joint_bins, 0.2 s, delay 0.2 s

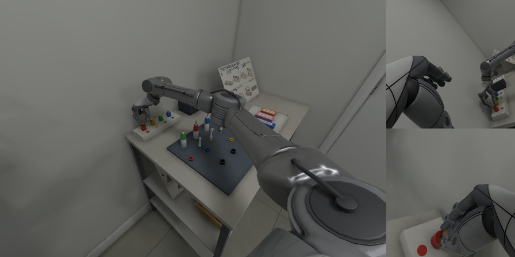R joints 73 40 -59 59 97 -56 -27, 836 -178 81, 2 7 -100, 60 80 7, 5, tips 17 38 134, 26 60 136, 7 60 135, -11 47 60. L joints 42 31 24 133 80 -93 4, 561 226 369, 42 -51 -75, -44 61 -66, 104, tips 9 10 133, 25 -112 135, 6 -113 135, -11 -113 131. Torso joints 676. Base. Head -32 37. Camera 130 -46 549, 67 -42 -61, -53 -85 0

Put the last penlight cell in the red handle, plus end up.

128 128 128 127 128 128 127 0 127 128 128 128 128 128 128 128 128 128 128 128 128 128 128 128 128 128 128 255 128 128 128 128 128 128 128 128 128 128 128 128 128 128 128 128 128 128
